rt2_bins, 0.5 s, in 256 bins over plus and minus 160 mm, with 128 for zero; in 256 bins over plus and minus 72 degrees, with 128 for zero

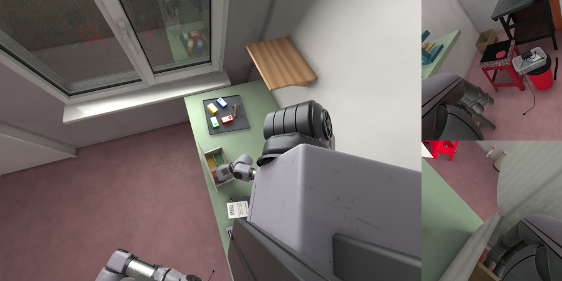R 135 -176 31, 6 -7 -100, 76 64 0, 15, tips 15 32 124, 22 63 125, 5 62 125, -11 41 61, -27 39 55. L 383 390 70, 8 4 -100, 92 -39 6, 96, tips 15 12 123, 26 -105 124, 5 -106 125, -16 -106 122, -40 -102 103. Base. Head -74 69. Camera 175 -54 924, 10 -35 -93, -96 -27 0

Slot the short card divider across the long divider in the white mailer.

0 128 127 140 129 129 128 213 128 128 128 128 127 128 128 128 129 128 128 130 128 127 132 128 128 128 128 128 128 0 128 128 128 128 128 128 128 128 128 128 128 128 128 128 128 128 128 128 128 128
